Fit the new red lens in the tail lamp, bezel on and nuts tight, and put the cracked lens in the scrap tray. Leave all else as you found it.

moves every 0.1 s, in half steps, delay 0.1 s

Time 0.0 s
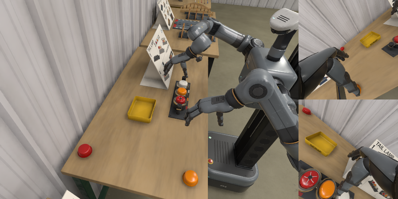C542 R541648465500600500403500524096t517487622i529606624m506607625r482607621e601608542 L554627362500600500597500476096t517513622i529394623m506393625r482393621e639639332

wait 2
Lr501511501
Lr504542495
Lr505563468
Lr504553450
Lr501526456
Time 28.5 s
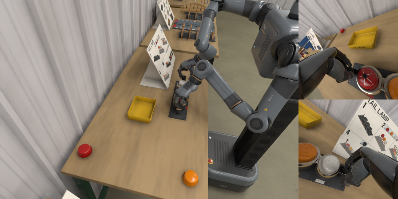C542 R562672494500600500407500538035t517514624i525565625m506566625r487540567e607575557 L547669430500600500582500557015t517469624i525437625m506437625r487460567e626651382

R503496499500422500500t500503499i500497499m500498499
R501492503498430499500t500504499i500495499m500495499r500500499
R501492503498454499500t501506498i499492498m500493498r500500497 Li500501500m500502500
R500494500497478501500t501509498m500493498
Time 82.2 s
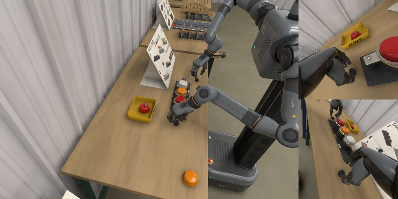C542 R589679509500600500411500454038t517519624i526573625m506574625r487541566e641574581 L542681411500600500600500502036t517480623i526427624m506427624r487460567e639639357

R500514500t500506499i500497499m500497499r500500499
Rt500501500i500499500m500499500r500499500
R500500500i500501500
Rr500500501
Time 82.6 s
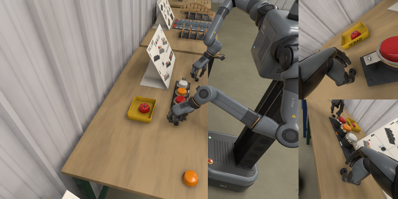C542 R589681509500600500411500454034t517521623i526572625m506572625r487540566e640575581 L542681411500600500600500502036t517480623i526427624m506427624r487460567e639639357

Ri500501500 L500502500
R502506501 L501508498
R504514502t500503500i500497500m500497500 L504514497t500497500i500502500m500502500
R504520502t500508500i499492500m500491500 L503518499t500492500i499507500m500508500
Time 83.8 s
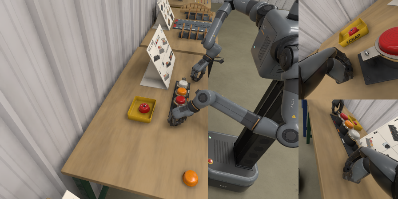C542 R589687509500600500411500454020t517527624i525564625m506564625r487540567e639580581 L542687410500600500600500502018t517469623i525434625m506435624r487460563e640640358

Rt501511497i500496498m500495498 Lt501489497r500500497
R500498500t501508498i500497499m500496499r500500497 L500498500r500500497
R497488501t501508498i500496499m500495499r500500497 L500488500
R493474501502506501500i500495499r500500497 L501478503r500499497
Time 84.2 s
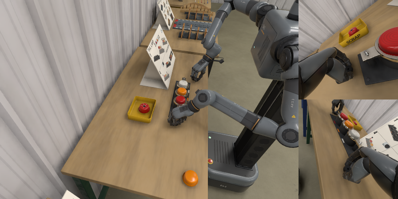C542 R589686509500600500411500454018t517529623i525565624m506564625r487540563e640579581 L542686410500600500600500502017t517469623i525435624m506435624r487459559e640640357

R473460505500522500500t500508498r500500497 L501466507500502500500
R453450506500536500500t500509498m500495498r500500497e493482497 L503456512501504498500
R442452501500546500500t500510498i500495499m500494498e476490491 L503448521500506500500r500499499
R441456494500550500500t501512497i500494498m500494497r500501497 L505444531500508500500
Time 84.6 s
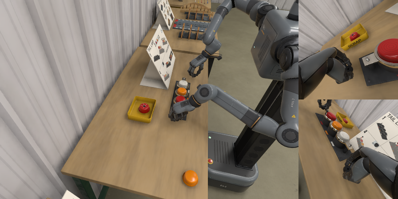C542 R580676510500600500403500477018t517529623i525564624m506563625r487540560e638576580 L543676413500600500600500500017t517469623i525435624m506435624r487458557e638639357

R442460486500552500500 L509446542500508500500
R446464474500554500500 L512454550500508500500
R450468461502554501500r500501499 L510468549501508498500
R455470450502550501500 L510482545501506498500
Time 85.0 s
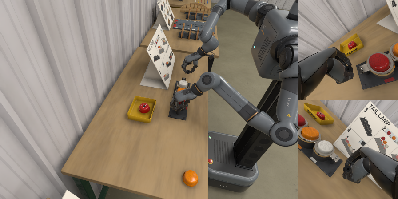C542 R568668505500600500402501518018t517529623i525564624m506563624r487542557e625579574 L545666424500600500600500493017t517469623i525435624m506435624r486458557e632640359

R465482443502542501500 L508494535500504500500
R476496447502532501500 L505502527500504500500
R488508465499518502500 L504508515e492498503
R497514488499508502500 L501512507
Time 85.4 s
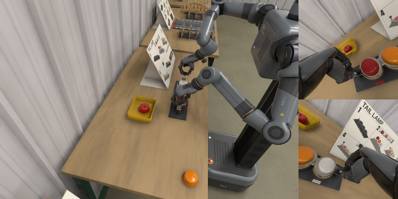C542 R562667494500600500409500542018t517529623i525564624m506563624r487542557e612585563 L546667429500600500600500491017t517469623i525435624m506435624r486458557e629641361

R501510498 L501508503
hold
L500500500
hold
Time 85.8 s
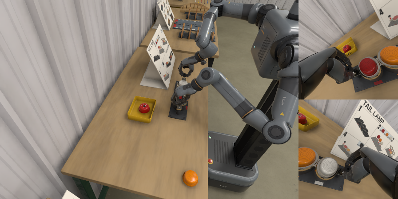C542 R562668494500600500410500543018t517529623i525564624m506563624r487542557e611586563 L546668430500600500600500491017t517469623i525435624m506435624r486458557e629641361

hold
hold
R502502501 L504500500
L509500500
R501502498 L507502499
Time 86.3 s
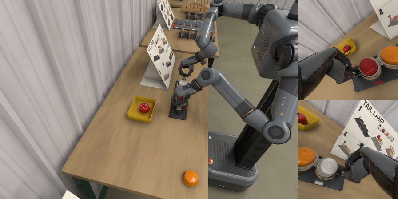C542 R562668494500600500410500543018t517529623i525564624m506563624r487542557e611586563 L547668430500600500600500491017t517469623i525435624m506435624r486458557e630641361

R501504498 L503506499
R500506500 L500508500
R499508502 L499508502
R500510500 L500508500
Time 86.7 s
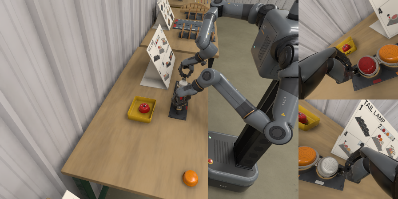C542 R562669494500600500410500543018t517529623i525564624m506563624r487542557e611587562 L547669430500600500600500491017t517469623i525435624m506435624r486458557e631641361

R500508500 L500508500
R500504500
hold
hold
